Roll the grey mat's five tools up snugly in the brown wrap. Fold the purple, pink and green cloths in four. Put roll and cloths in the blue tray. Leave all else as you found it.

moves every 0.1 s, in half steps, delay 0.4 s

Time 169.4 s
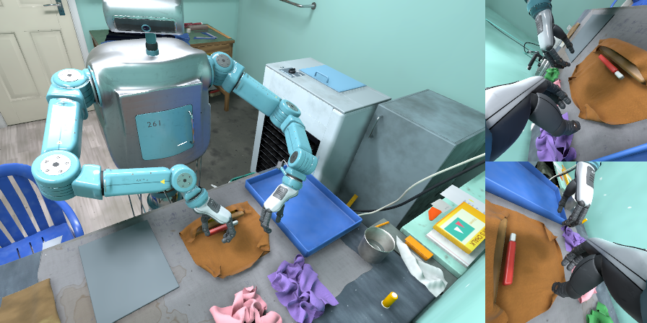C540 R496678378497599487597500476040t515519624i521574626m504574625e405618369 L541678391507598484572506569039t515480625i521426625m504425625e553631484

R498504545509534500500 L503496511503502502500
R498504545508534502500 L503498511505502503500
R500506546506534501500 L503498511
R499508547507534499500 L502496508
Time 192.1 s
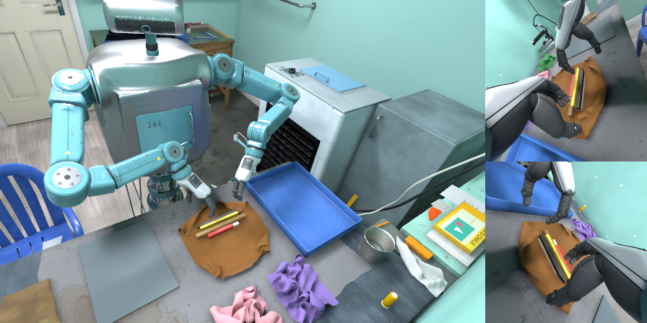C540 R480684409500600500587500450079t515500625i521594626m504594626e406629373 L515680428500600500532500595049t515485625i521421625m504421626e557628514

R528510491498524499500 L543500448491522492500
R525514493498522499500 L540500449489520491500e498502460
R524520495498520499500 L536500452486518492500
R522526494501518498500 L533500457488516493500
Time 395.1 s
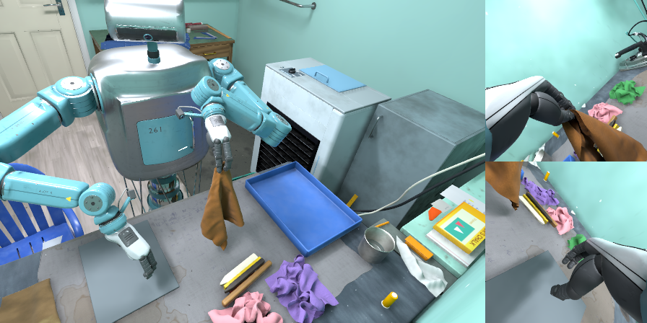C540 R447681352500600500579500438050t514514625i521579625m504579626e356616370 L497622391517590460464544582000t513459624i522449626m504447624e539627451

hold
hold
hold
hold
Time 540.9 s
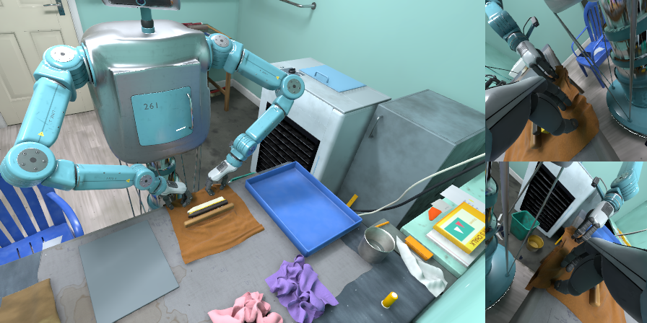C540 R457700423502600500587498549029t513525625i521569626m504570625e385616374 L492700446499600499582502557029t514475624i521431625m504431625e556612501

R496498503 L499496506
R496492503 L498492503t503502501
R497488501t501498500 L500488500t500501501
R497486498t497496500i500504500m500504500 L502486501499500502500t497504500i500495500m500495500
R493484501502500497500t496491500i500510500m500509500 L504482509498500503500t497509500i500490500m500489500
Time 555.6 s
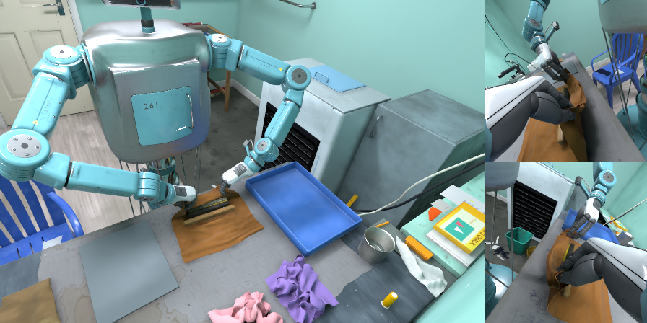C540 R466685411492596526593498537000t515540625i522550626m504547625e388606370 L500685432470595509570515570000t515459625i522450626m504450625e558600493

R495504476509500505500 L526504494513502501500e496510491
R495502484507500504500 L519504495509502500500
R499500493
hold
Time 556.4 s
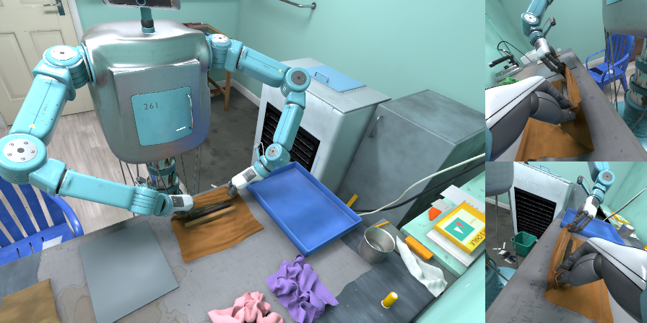C540 R464685404487593535593500536000t515540625i522550626m504548625e385610371 L508686431469593522572507570000t515459625i522450626m504450625e557602490

R503506490509500508500 L507504492511500504500
R506508485515500511500 L511508488518502508500
R505508482519500511500 L512508486521502512500
R505508482521500512500e533518511 L512508486521502512500e481530469
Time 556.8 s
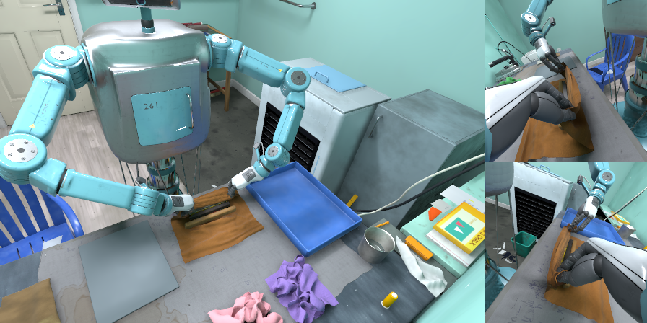C540 R464685404487593535593500536000t515540625i522550626m504548625e386610371 L508686431470592523572506570000t515459625i522450626m504450625e557601490

R505508482520500514500 L511510488522502510500e478532469
R506508485516500512500 L512510491518500508500
R504506489511500509500 L509506492513500505500
hold
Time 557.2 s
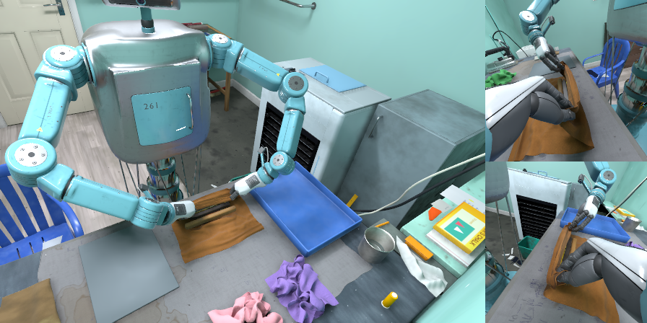C540 R465687401480587545593503537000t515540625i522550626m504548625e389613373 L510687429464587535572502569000t515459625i522450626m504450625e555604484

R499502497502500501500 L501500498502500501500
hold
hold
R498498499
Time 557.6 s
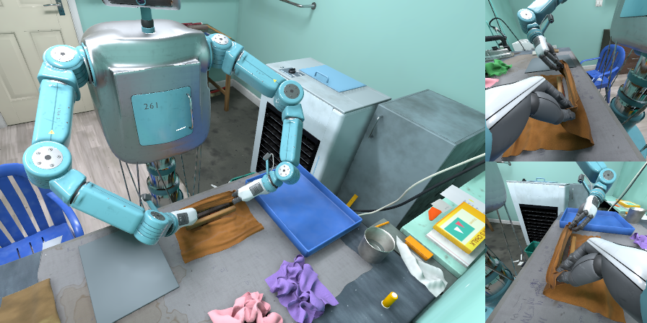C540 R466688399474580554593505537000t515540625i522550626m504548625e396616375 L512688428460580545572498569000t515459625i522450626m504450625e551610479

hold
Re495502493 L502498501e506506506
Re492506489 Le511508509
R500498500e490510485 Le514510508
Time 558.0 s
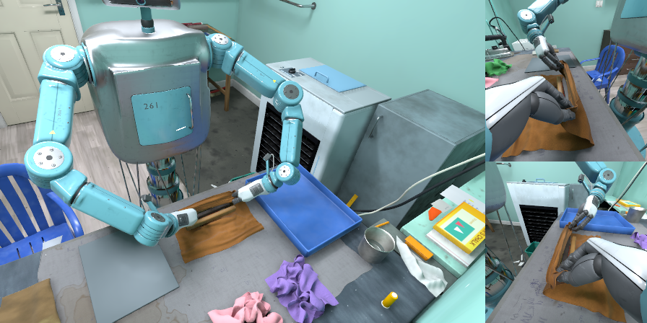C540 R466688399474579555593505537000t515540625i522550626m504548625e396617376 L511688428459579545572498569000t515459625i522450626m504450625e551610478

R501496498e489510482 L500498500e517510507
Re487514481 Le518512508
Re488516480 Le518514508
Re487516479 Le518516508
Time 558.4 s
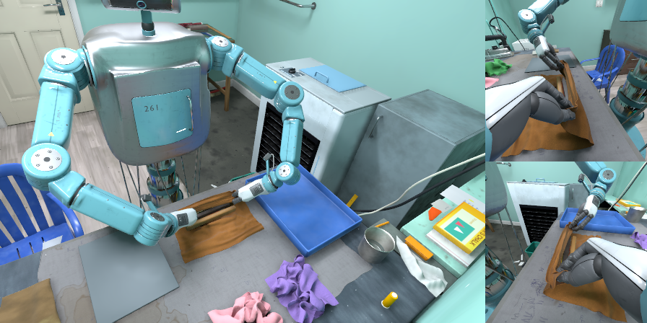C540 R466688399474579555593505537000t515540625i522550626m504548625e396617374 L512688428459580545572498569000t515459625i522450626m504450625e552611479

Re488518480 L500498500e518518508
Re488518480 Le518518508
Re489518482 Le517518507
Re491518483 Le513518505
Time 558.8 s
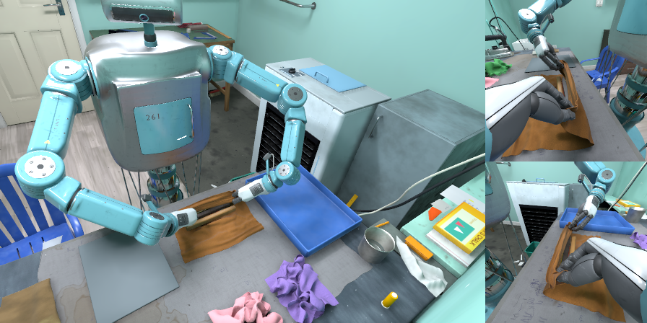C540 R466688399474580555593505537000t515540625i522550626m504548625e393620371 L512688428460580545572498569000t515459625i522450626m504450625e555613481

R500500500e493516487 L500500500e510518506
Re495514488 L500502500e510516503
Le508512502
R500502500
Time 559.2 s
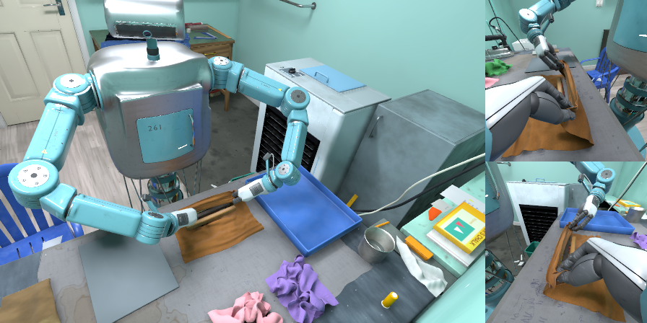C540 R466688399474580554593505537000t515540625i522550626m504548625e391624366 L512688428460580545572498569000t515459625i522450626m504450625e559617483

hold
hold
hold
hold
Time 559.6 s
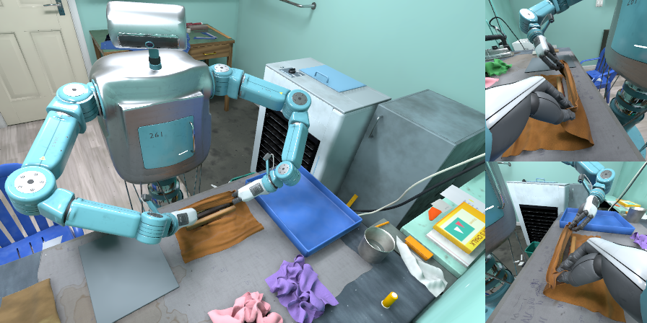C540 R466688399474580555593505537000t515540625i522550626m504548625e390627364 L511688428460580545572498569000t515459625i522450626m504450625e562620484

hold
R500502496505500503500 L503504499507502504500
R502504492511500509500 L506506494514502508500
R502508488518500513500 L509506492519502511500
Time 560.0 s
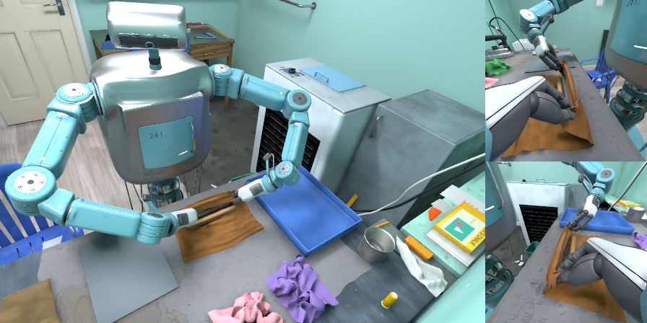C540 R466688399474580555593505537000t515540625i522550626m504548625e390627364 L511688428459580545572498569000t515459625i522450626m504450625e562620484

R502508488523500515500 L509508492523500513500
R503508486525500516500 L510508490526500515500
R504510484527500517500 L510510490528502516500e476542457
R504510484527500517500 L510510490528502516500e472550459
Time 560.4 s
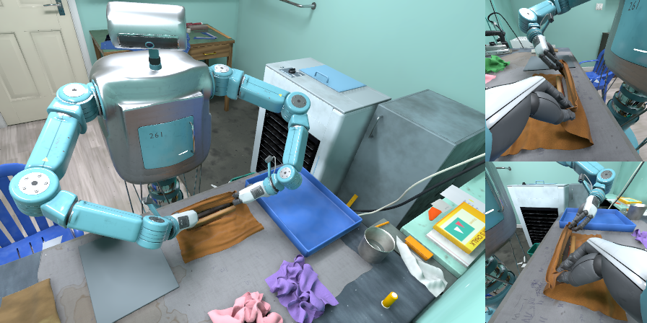C540 R466688398471575559593507537000t515540625i522550626m504548625e391628364 L512689427457575550573496568000t515459625i522450626m504450625e561621481

R505510487527500517500 L510512490528502516500e466550458
R504508489525500516500e545536526 L509510492526502515500e460546457
R503510490523500515500e545540530 L507510492526502515500e459544459
R500510491518500513500e541532525 L506508494521502512500
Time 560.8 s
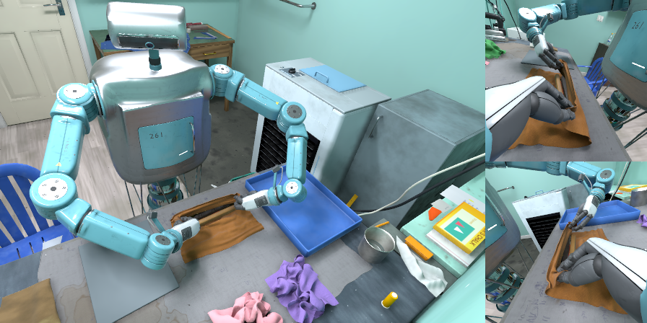C540 R467690395463559572592510539000t515540625i522550626m504548625e398634367 L514690425450559563574491567000t515459625i522449626m504450625e557627473

R499508493514498508500e536522522 L505506496516502509500
R500504496509498505500
R498502499
L503502504501502498500
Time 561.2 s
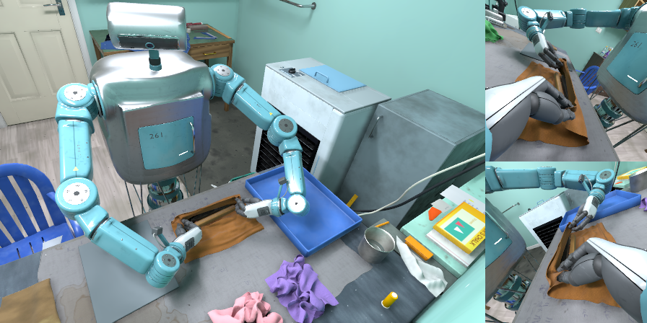C540 R468691394458541581591513540000t515540625i522551626m504548625e408641372 L515691424445540573576487564000t515459625i522449626m504450625e549637465

hold
L502500501
hold
hold
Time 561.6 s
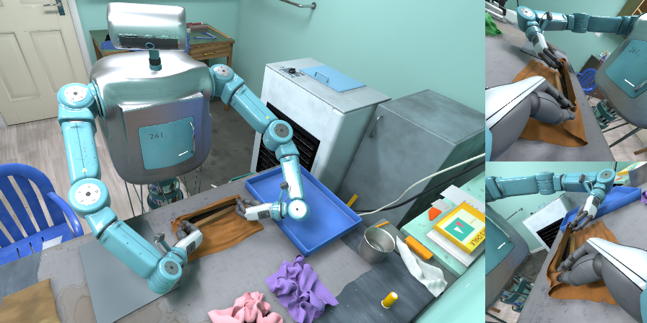C540 R468691393457535583590514541000t515540625i522551626m504548625e413644375 L515691423444535575576486563000t515459625i522449626m504450626e545640461

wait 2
R500504496503500504500 L503504499503502502500
R503506495508500507500 L504506497509502505500
R503508495509500508500 L503508495512502507500
R503508495510498506500 L502508497512502507500
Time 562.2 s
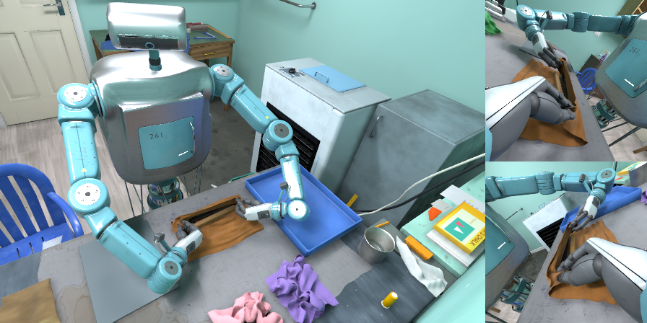C540 R468691393456535583590514541000t515540625i522551626m504548625e413644375 L515691423445535576577486563000t515459625i522449626m504450626e545640460

R502506497509498505500 L499508502510502506500
R500502500505500503500e555504540 L499506502507502504500
Re528500523 L501502498
Le487502490
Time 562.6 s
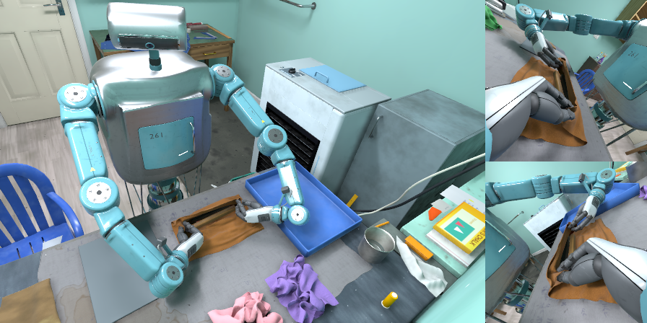C540 R469692392456528585590515542000t515540625i522551626m504548625e418645378 L516692422444528578578485561000t515459625i522449626m504450626e540643456

Le506498501
Le511498504
Le511498504
Le511496504
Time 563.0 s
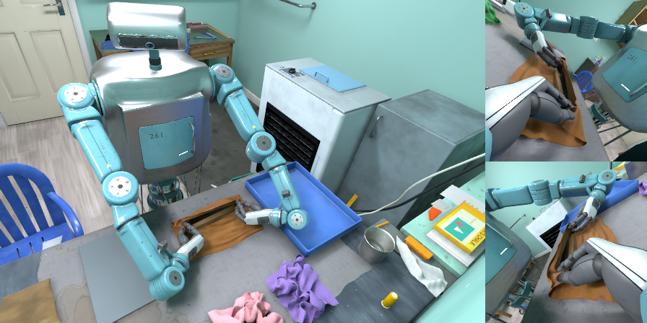C540 R469692392455525586589515542000t515540625i522551626m504548625e429646386 L515693422444523579578484560000t514459625i522449626m504450626e530646449

Le511496504
Rt503525489i497482492m501494496 Lt503476489i497518491e511496504
R497500498t502517493i498490495m500499497 L502498501t502485493i498511495m501504497
R496500495t501506497i499497498m500503499 L505498503t501495498i499503498m501500499
R494498494t501494499i500507499m500510500e505500503 Lt501507500i499492500m500491500
R494498494t501488500i499512500m500514501e514498508 L506500501t500511500i499489499m500488500
